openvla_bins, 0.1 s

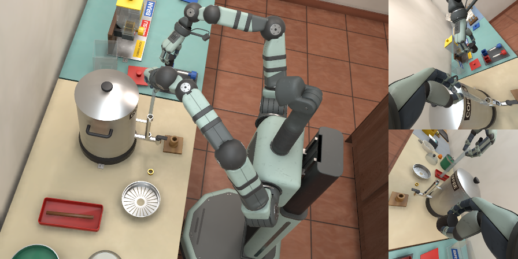R -91 -269 1661, -16 52 84, -72 52 -46, 26, tips 12 19 105, 20 57 105, 5 59 105, -8 36 47. L -134 -143 1476, -15 52 84, 39 82 -43, 8, tips 13 -28 104, 20 -50 106, 5 -47 105, -8 -34 53. Base. Camera 1612, 15 -52 -84

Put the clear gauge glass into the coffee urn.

128 128 128 128 128 128 36 128 128 128 128 128 128 128 128 128 128 128 128 127 130 131 128 128 128 0 128 128 128 128 128 128 128 128 128 128 128 128 128 128 128
